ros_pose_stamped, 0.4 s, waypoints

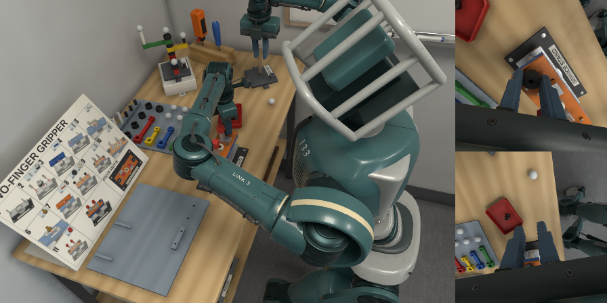R 353 -363 257, 1 0 -100, -100 0 -1, 18. L 402 -147 125, 1 0 -100, -65 76 0, 24. Base. Camera 37 580 931, 30 -59 -75, -93 -35 -10
right_pose: {position: {x: 0.3532, y: -0.3628, z: 0.2570}, orientation: {x: -0.708, y: 0.706, z: -0.001, w: 0.004}}
right_gripper: {position: 0.0179}
left_pose: {position: {x: 0.4022, y: -0.1473, z: 0.1249}, orientation: {x: -0.345, y: 0.939, z: -0.001, w: 0.004}}
left_gripper: {position: 0.0237}
base: {forward: 0.0000, left: 0.0000, turn_left: 0.000}

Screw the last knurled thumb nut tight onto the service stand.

right_pose: {position: {x: 0.3532, y: -0.3627, z: 0.2570}, orientation: {x: -0.708, y: 0.706, z: 0.000, w: 0.004}}
left_pose: {position: {x: 0.4031, y: -0.1506, z: 0.1238}, orientation: {x: -0.669, y: 0.743, z: -0.003, w: 0.002}}
left_gripper: {position: 0.0387}
